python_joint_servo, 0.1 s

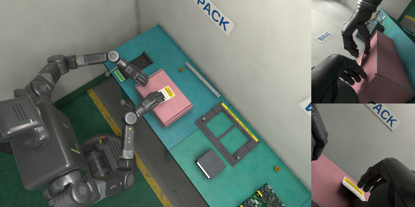R joints 27 4 -56 93 -43 -51 61, 534 78 110, 70 10 -71, 68 21 70, 20, tips 14 28 124, 21 63 126, 4 63 125, -12 64 121, -28 65 109. L joints 25 49 -31 87 117 -47 -96, 501 221 82, 47 -38 -80, -12 87 -48, 47, tips 15 -16 124, 21 -78 126, 4 -78 125, -12 -79 122, -27 -80 110. Torso joints 334. Base. Camera 289 -314 1244, 18 30 -94, 88 -47 1
right.servo_j([0.468, 0.074, -0.980, 1.617, -0.759, -0.887, 1.068])
right.gripper.move(0.020)
right.move_thumb(0.014, 0.028, 0.124)
right.move_index(0.021, 0.063, 0.126)
right.move_middle(0.004, 0.063, 0.125)
right.move_ring(-0.012, 0.064, 0.121)
right.move_little(-0.028, 0.065, 0.109)
left.servo_j([0.428, 0.863, -0.543, 1.527, 2.045, -0.814, -1.671])
left.gripper.move(0.047)
left.move_thumb(0.015, -0.016, 0.124)
left.move_index(0.021, -0.078, 0.126)
left.move_middle(0.004, -0.078, 0.125)
left.move_ring(-0.012, -0.079, 0.122)
left.move_little(-0.027, -0.080, 0.110)
torso.move(0.334)
base.move(0.000, 0.000, 0.000)

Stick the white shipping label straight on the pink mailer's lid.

right.servo_j([0.438, 0.087, -0.988, 1.682, -0.762, -0.919, 1.043])
right.gripper.move(0.019)
right.move_thumb(0.015, 0.030, 0.124)
right.move_middle(0.004, 0.062, 0.124)
right.move_ring(-0.012, 0.064, 0.122)
left.servo_j([0.431, 0.864, -0.552, 1.523, 2.032, -0.812, -1.665])
left.gripper.move(0.033)
left.move_thumb(0.015, -0.015, 0.124)
left.move_index(0.022, -0.069, 0.125)
left.move_ring(-0.012, -0.079, 0.121)
left.move_little(-0.028, -0.080, 0.110)
